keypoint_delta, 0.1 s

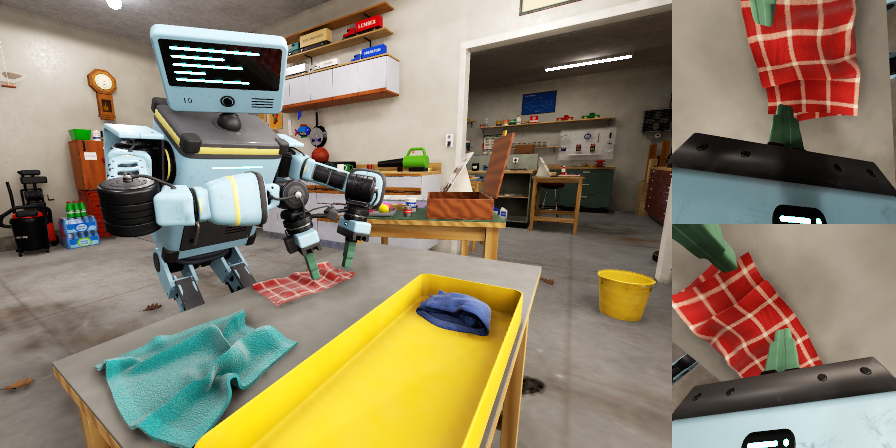R -58 265 759, 24 96 10, 37 1 -93, 0. L 24 263 839, -20 98 -8, -37 0 93, 0. Base. Camera 302, 0 18 98, 100 2 0

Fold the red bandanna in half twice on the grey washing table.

R500503500 L499504500 B500500500
